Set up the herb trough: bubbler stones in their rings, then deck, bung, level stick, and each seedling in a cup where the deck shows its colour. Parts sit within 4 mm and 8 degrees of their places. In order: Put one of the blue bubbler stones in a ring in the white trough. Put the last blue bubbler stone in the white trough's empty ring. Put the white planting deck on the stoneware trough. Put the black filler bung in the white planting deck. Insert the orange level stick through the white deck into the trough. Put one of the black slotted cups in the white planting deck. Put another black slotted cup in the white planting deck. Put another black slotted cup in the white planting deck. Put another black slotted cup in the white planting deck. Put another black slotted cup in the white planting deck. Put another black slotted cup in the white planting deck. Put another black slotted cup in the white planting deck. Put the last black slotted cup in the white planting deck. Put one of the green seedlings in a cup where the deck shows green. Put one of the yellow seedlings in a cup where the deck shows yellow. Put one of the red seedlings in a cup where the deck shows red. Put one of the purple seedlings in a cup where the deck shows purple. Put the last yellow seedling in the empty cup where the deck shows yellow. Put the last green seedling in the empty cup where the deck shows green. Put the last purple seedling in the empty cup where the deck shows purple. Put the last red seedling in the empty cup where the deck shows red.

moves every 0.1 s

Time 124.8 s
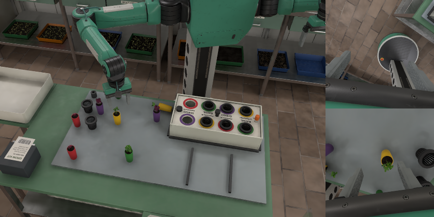C546 R450741484500600500408500461067e409685568 L664693535500600500402500483110e727672594

R447502494500497500500
R448507495499497500500
R450513495499498501500
R461518496500498501500
R474522497
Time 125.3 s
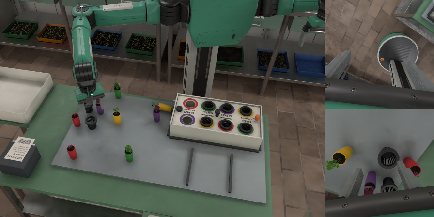C546 R424746481500600500410500457067e408685573 L664693535500600500402500483110e727672594

R486521498
R495516500
R500510501
hold
R501499501499500500500
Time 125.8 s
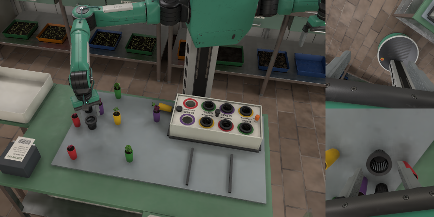C546 R418756481500600501410500456067e409686572 L664693535500600500402500483110e727672594

hold
R500499501
R501502501
R502508502
R502511502
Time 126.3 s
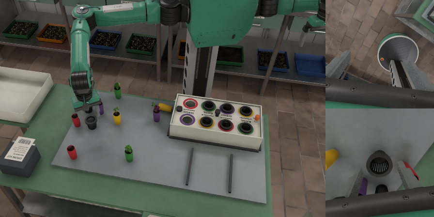C546 R419757481500600500410500456067e409686572 L664693535500600500402500483110e727672594

R501511501
R500508501
R500504501
R501501501
hold
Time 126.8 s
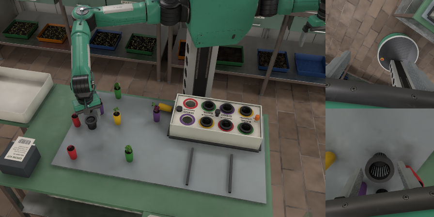C546 R419762481500600500410500456067e409686571 L664693535500600500402500483110e727672594

hold
R500499501500500500482
hold
hold
hold
hold
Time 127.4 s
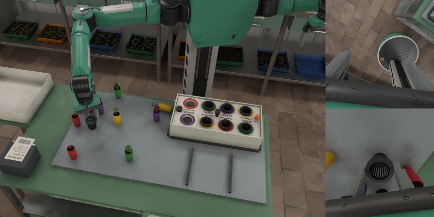C546 R419762481500600500410500456051e409686571 L664693535500600500402500483110e727672594

hold
hold
hold
R502498502
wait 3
R501489501500500500497
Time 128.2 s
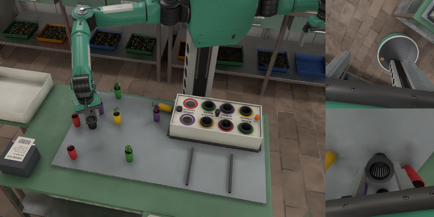C546 R419761481500600500410500456051e409686572 L664693535500600500402500483110e727672594

R502478501
R505466501
R510459501
R518455501500501500500
R527457500
